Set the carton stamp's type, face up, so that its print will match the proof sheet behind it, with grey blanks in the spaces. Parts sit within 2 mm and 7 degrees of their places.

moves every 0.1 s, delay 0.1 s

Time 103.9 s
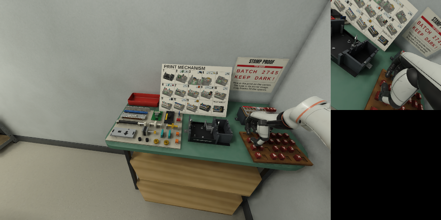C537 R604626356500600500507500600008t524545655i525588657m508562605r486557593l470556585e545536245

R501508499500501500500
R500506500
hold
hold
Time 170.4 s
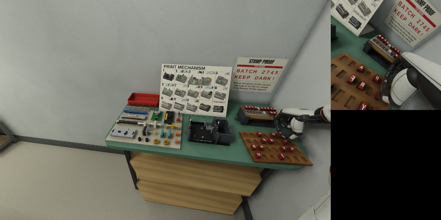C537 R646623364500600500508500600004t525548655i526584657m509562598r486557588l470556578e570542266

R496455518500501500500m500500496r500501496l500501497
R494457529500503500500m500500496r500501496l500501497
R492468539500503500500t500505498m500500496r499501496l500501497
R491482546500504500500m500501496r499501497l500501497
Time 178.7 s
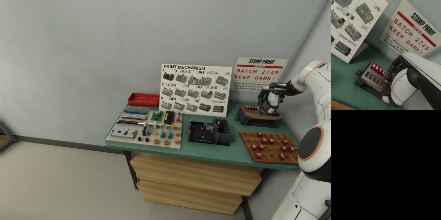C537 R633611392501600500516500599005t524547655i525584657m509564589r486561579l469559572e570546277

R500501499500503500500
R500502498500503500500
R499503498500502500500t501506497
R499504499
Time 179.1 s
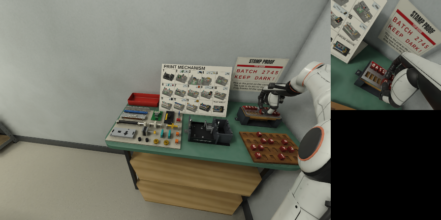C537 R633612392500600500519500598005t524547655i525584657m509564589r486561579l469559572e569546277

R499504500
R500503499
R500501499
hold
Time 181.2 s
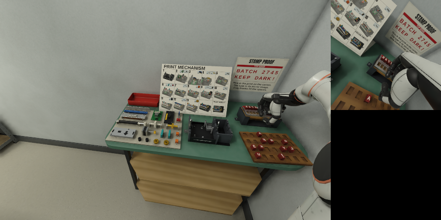C537 R626615376501600501512499599008t524546655i525588656m509562605r486558592l470555584e562540265

R488523472499497501500
R492518482499498501500
R496512490
R498505496499499500500
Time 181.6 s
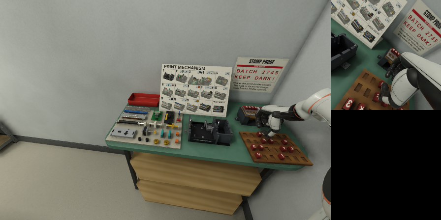C537 R622625366500600501508499600008t524546655i525588656m509562605r486557594l470555584e557538258

hold
hold
hold
hold
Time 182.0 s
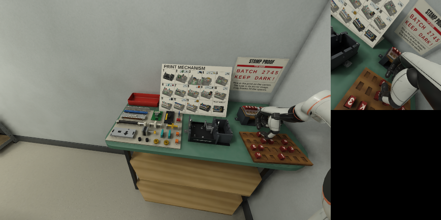C537 R622625366500600500508500600008t524546655i525588656m509562605r486557594l470555584e557538258

R500503499
R500507499
R500507499
R500505499
R500503499500500500500
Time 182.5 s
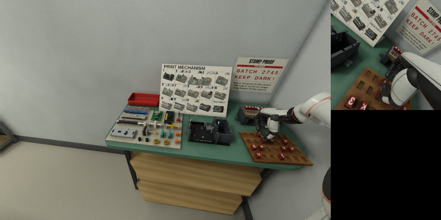C537 R622628366500600500508500600008t524546655i525588656m509562605r486557594l470555584e557538259

hold
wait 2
Rt500502500i500499500
Rt500505500i500495500
hold
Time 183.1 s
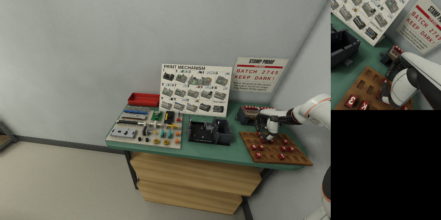C537 R622629366500600500508500600007t524546655i525587656m509562605r486557594l470555584e558538259

Rt500504500i501495500
Rt500500499i500498499
Rt500503498i500497498m500500497r500500497l500501498
R499499500t501504497i501496497m500500495r500500496l501501496
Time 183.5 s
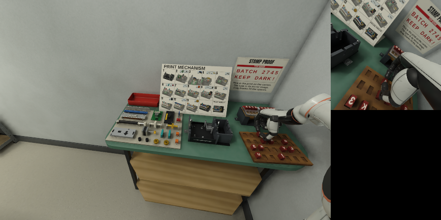C537 R622629366500600500508500600003t524548656i525585657m509562605r486557594l470555584e558538259

R499492500t501505498i501495498r500500496
R500483500m500500495r500500496l501501496
R502469505m500500496r500500496l501501497
R503458511500501500500m500500496r500501496l500501497
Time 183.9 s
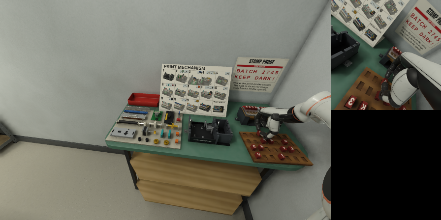C537 R622625366500600500508500600004t525548655i526584657m509562599r486557589l470557580e557538258

R505456521500502500500m500500496r499501496l500501497
R508460531500502500500m500500496r499501496l500501497
R511472542499503500500m500500496r500501496l500501497
R512486548500504500500m500501496r500501497l500501497
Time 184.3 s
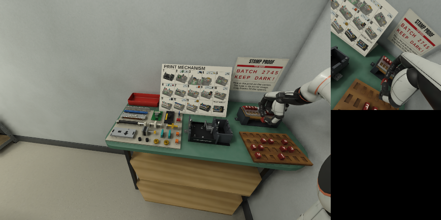C537 R624608375500600500510500599004t525548655i525584657m509562593r486558583l470558575e560539263

R510503539501503500500
R508513527501502499500m500502498r499502498
R504516514
R501513504
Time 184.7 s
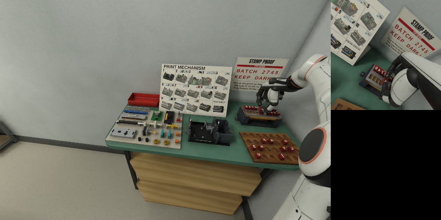C537 R629608392500600498515502599005t525548655i525584657m509564589r486560580l469559572e568545277

R500508499
hold
hold
hold
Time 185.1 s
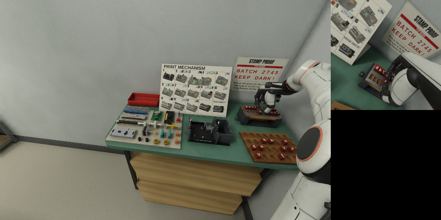C537 R629611393501600499515501599005t525548655i525584657m509564589r486560580l469559572e568545277

hold
R500500499501501500500
R500501499
R500502498500502500500
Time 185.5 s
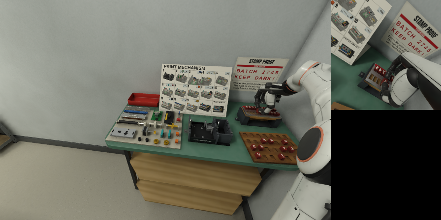C537 R629611393501600500516500599005t525548655i525584657m509564589r486560580l469559572e568545276

R500503499
R500504499
R500504499
R499503499
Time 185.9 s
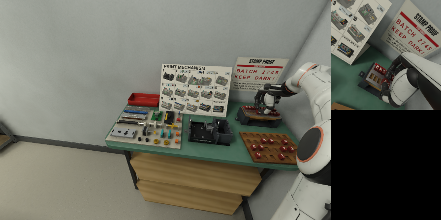C537 R629613393501600500517500599005t525548655i525584657m509564589r486560580l469559572e568545276

hold
hold
R500499499
hold
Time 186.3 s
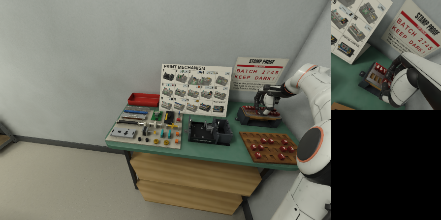C537 R629613393501600500517500599005t525548655i525584657m509564589r486560580l469559572e568545276

Rt500503499i500497499
Rt500501500i500499500
Rt500499500i500501500
R500498499t500498500i500502500
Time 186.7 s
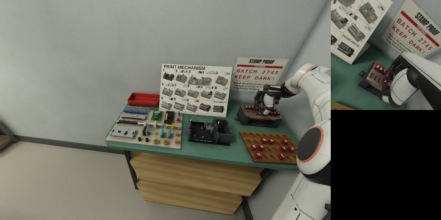C537 R629614393501600500517500599005t525548655i525584657m509564589r486560580l469559572e568545276

Rt500497500i500503500
Rt500498500m500498507r500500504l501497504
Rt500500499m500497510r500498505l501496505
Ri500501499m500498511r500500507l500499506
